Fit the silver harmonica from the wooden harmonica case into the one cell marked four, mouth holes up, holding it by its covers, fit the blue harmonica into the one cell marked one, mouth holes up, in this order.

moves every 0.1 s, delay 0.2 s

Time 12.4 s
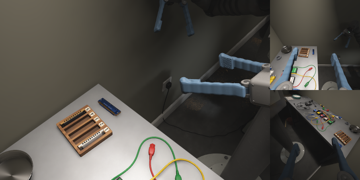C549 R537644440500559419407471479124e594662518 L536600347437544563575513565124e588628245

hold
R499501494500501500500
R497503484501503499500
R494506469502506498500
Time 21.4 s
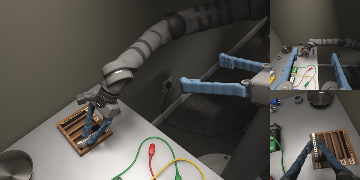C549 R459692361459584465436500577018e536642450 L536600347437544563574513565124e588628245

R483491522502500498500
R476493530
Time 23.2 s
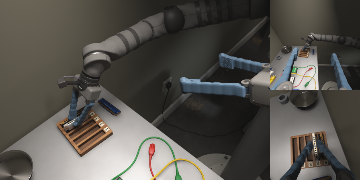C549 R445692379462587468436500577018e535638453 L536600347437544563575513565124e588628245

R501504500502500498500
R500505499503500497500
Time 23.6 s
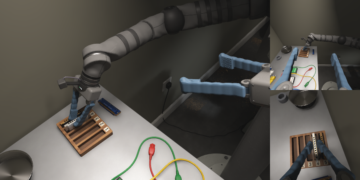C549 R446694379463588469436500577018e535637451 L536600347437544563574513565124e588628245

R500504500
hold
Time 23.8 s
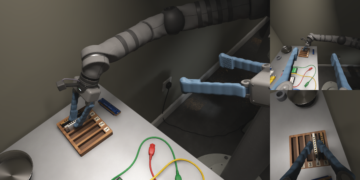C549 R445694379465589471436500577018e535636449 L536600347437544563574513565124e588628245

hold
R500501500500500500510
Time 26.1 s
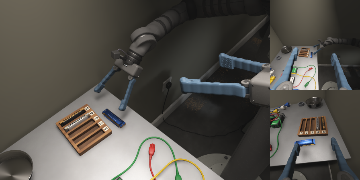C549 R475691401448564444427500568118e563655501 L536600347437544564575513565124e588628245

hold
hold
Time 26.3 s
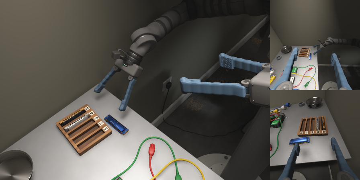C549 R475691401448564444427500568118e563655501 L536600347437544563575513565124e588628245

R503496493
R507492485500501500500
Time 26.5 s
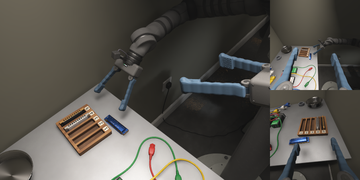C549 R475691401448564444427500568118e563655501 L536600347437544563575513565124e588628245

R512490472
R515492463
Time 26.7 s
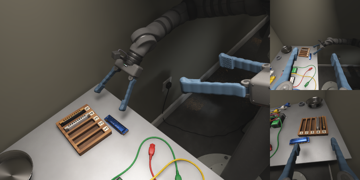C549 R475690399448564444427500568118e562655500 L536600347437544563575513565124e588628245

R516496458
R515501458500501500500
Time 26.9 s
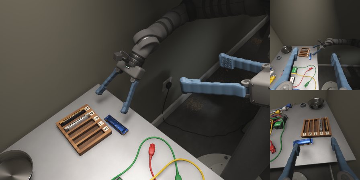C549 R478689394447564444427500569118e561656497 L536600347437544563574513565124e588628245

R511507466
R507511476
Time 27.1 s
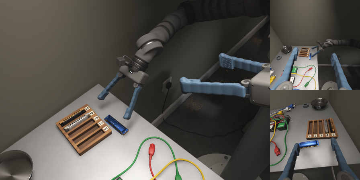C549 R480689386447564444427500569118e558658493 L536600347437544563574513565124e588628245

R503509487
hold
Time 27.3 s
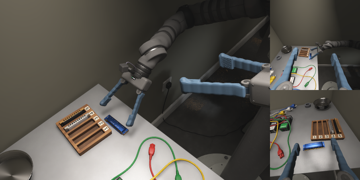C549 R482691381447564445428500569118e557660489 L536600347437544563574513565124e587628245

hold
R500501500
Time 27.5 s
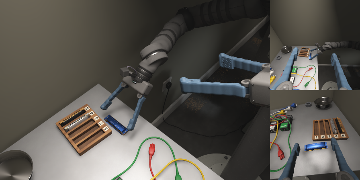C549 R482691380447564445428500569118e557661488 L536600347437544563574513565124e588628245

hold
R500501500500500500496
R500507500
R500513500
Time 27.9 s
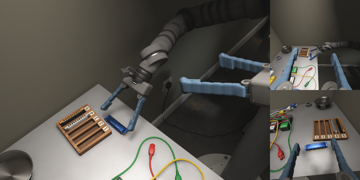C549 R482692380447564445428500569118e557661488 L536600347437544563575513565124e588628245

R500517500
R500516500
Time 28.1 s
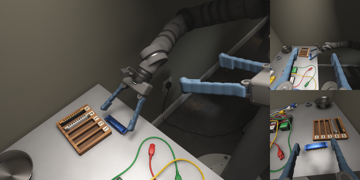C549 R482693380447564445428500569114e558662488 L536600347437544563574513565124e588628245

R500514500
R500511500
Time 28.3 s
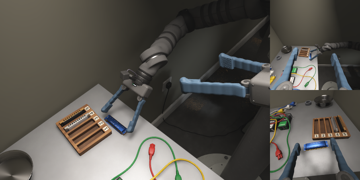C549 R482696380447564445428500569114e558663488 L536600347437544563575513565124e588628245

R500506500
hold
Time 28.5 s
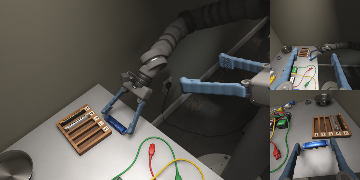C549 R482698380447564445428500569114e559664487 L536600347437544563575513565124e588628245

hold
R500500501500500500476
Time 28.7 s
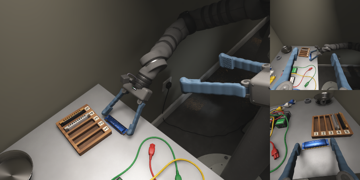C549 R482699380447564445428500569114e559665487 L536600347437544563575513565124e588628245

hold
R500500500
hold
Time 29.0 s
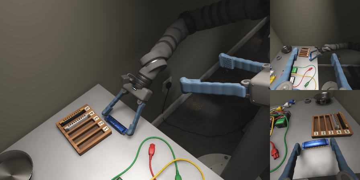C549 R482699380447564445428500569114e559665487 L536600347437544563575513565124e588628245

hold
hold
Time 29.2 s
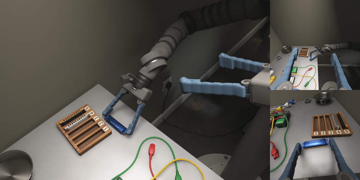C549 R482699380447564445428500569101e559665487 L536600347437544563575513565124e588628245

R500499500500500499500
R501494501498503497500
R502487502496506494500
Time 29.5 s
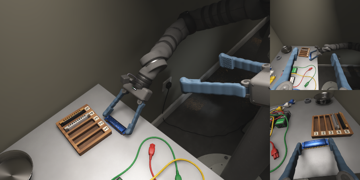C549 R482699380447564445428500569101e559665487 L536600347437544563575513565124e588628245

R503476504493510491500
R504468505491513488500
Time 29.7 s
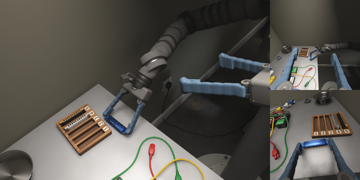C549 R483698380447565445430503571101e559664487 L536600347437544563575513565124e588628245

R504465505490514486500
R504469504488517485500
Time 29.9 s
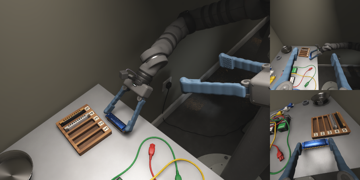C549 R483693381448565445436512576101e559664488 L536600347437544563575513565124e588628245

R503479502481525478500
R502490501474534471500
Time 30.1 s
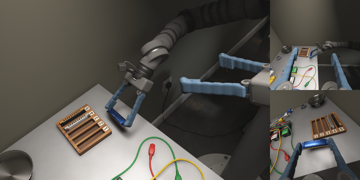C549 R484687382448566446444522580101e558662488 L536600347437544563575513565124e588628245

R501497500468541466500
R500500500467544464500e513528480
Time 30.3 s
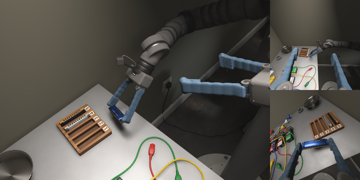C549 R484684382449567446465541584101e559665486 L536600347437544563575513565124e588628245

R500501500467545464500e509519486
R499501500467545464500e502506495
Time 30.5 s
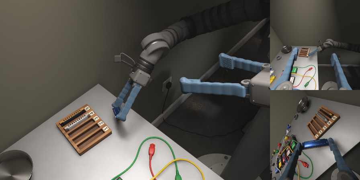C549 R484684382449567445497562578101e561671482 L536600347437544563575513565124e588628245

R500500500466545464500e500500500
R500500500466545464500e499498501
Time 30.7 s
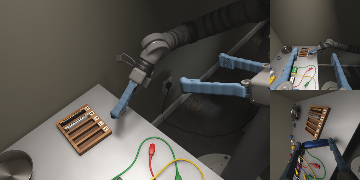C549 R484684382449567446531573561101e562672480 L536600347437544563575513565124e588628245

R500500500466545463500e500500500
R500500500466544463500e500501499
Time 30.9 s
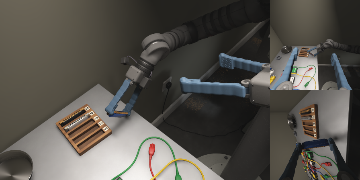C549 R484684382448566446559573533101e562672481 L536600347437544563575513565124e588628245

R500500500466544463500e503507494
R500501500467543465500e508514488
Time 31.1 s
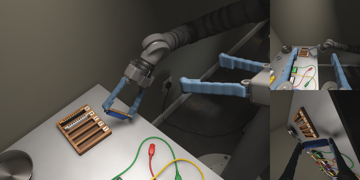C549 R484684382448567446579561500101e562672480 L536600347437544563575513565124e588628245

R501510501474535471500e511516490
R503520503481526478500e513514496
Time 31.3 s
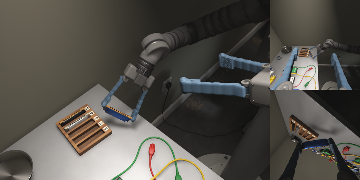C549 R484684382449567446586540468101e563674479 L536600347437544563575513565124e588628245

R504530505487519484500e515512502
R505535505489516486500e516512504
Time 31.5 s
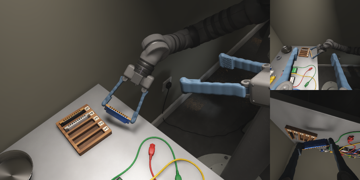C549 R485687382449567446583522449101e565677477 L536600347437544563575513565124e588628245

R505531504491514488500e513509504
R504523504493512490500e509506503
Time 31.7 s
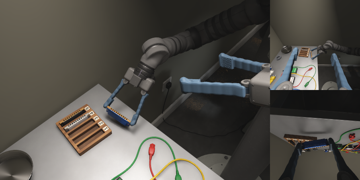C549 R485693383449568447579511440101e568679478 L536600347437544563575513565124e588628245

R502513502e504503502
R501507501498503497511
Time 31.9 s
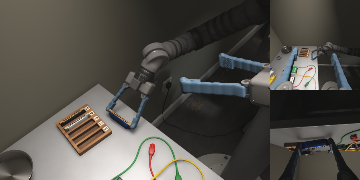C549 R486697384450568447574503433101e570680479 L536600347437544563575513565124e588628245

hold
hold
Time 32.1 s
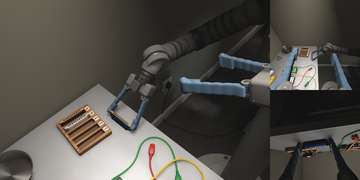C549 R486699384450569447573500431101e570681479 L536600347437544563575513565124e588628245

hold
hold
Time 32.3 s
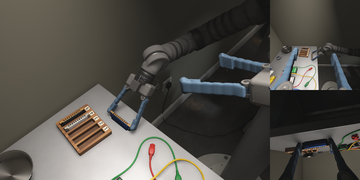C549 R486699384450569447573499431105e570681479 L536600347437544563575513565124e588628245

hold
R500498500
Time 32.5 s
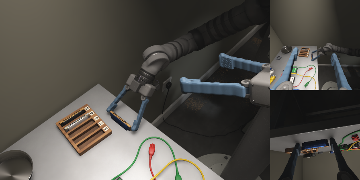C549 R486699384450569447573500431112e570681479 L536600347437544563575513565124e588628245

R500492500502498500500
R499486500505496500500
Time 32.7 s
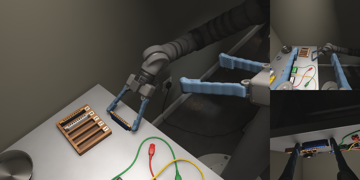C549 R486699384450569447573500431112e570681479 L536600347437544563575513565124e588628245

R499485500510492500500
R500488500514487501500
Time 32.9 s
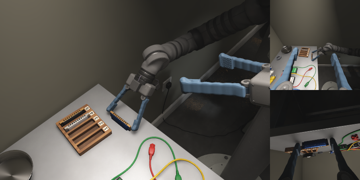C549 R486697384451570448574501432112e568679479 L536600347437544563575513565124e588628245

R500491500517484501500
R500492500518483500500
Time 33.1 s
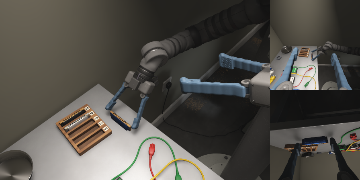C549 R486695384454573450578506438112e564675479 L536600347437544563574513565124e588628245

R499493500518484500500
R500493500518484500492
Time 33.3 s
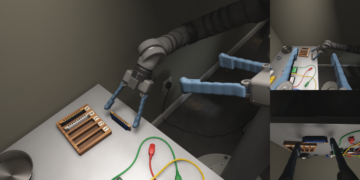C549 R486693384460580455585514449112e558669479 L536600347437544563574513565124e588628245

R500494500518483500500
R499494500518483500480e472460493
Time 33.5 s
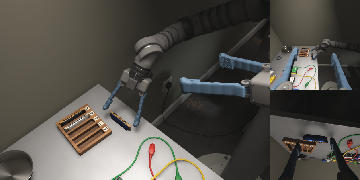C549 R486692384463583459588518457112e553663478 L536600347437544563574513565124e588628245

R499495500518483500500e472453494
R499496501517484500481e474453492
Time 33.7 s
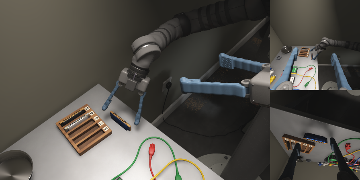C549 R486691384467587464592522468099e549657477 L536600347437544563574513565124e587628245

R499496501518484500500e477455488
R498497501518484500487e479456485
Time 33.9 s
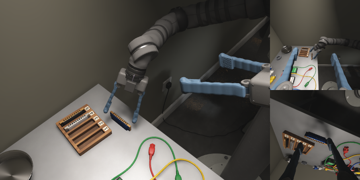C549 R486691384470591472595526483080e544649476 L536600347437544563574513565124e587628245

R498497501518484500500e482459482
R498498501518483501487
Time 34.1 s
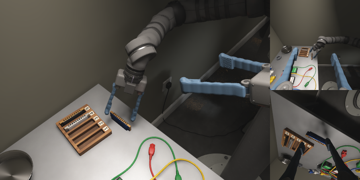C549 R486690384472593477596527492068e540641473 L536600347437544563574513565124e587628245

R498499501518483501500
R499499501518483500487
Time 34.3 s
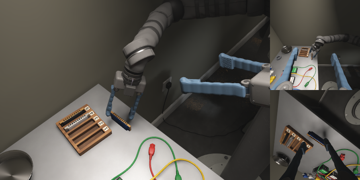C549 R485690384474595485596527505056e537635470 L536600347437544563574513565124e587628245

R499500501518484500500
R498500501517484500487
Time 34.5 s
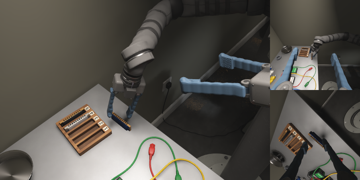C549 R485690384475597494594526521043e535630466 L536600347437544563574513565124e587628245

R498501500517484501500
R498501501518484501500
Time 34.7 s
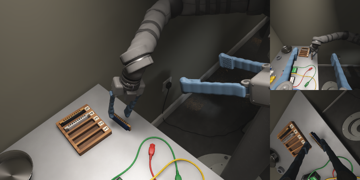C549 R485690385475597500593524529031e534626462 L536600347437544563574513565124e587628245

R499502501518484501500
R499502501518484501500
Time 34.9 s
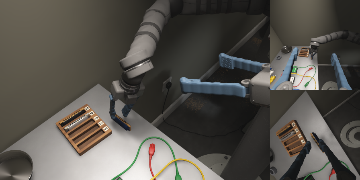C549 R484690385474596507589521540030e533623457 L536600347437544563574513565124e587628245

R499503501518483500500
R499503501518483501500
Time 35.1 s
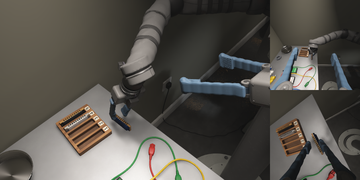C549 R484691385473595515585516551030e532619452 L536600347437544563574513565124e588628245

R499504501518484501500e500480471
R499505501517485501500e501480472
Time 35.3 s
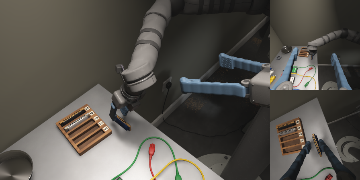C549 R484691385471593523579510561030e532617448 L536600347437544563574513565124e587628245

R498503501512489500500
hold
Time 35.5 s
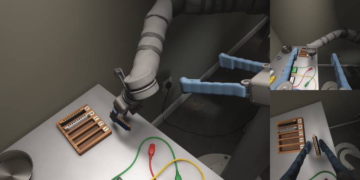C549 R484692385467589531571502570030e532613443 L536600347437544563574513565124e587628245

hold
hold
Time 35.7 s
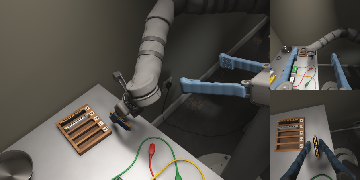C549 R484692386466588532569500572030e532612440 L536600347437544563574513565124e588628245

hold
R501505500500500500496
R502510501
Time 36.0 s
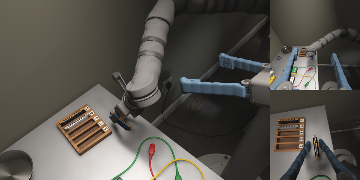C549 R484692385466588532569500572030e532611440 L536600347437544563575513565124e588628245

R502514501
R501513501
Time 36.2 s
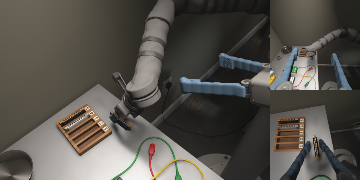C549 R484694386466588532569500572027e532612440 L536600347437544563575513565124e588628245

R500510500
R500507500
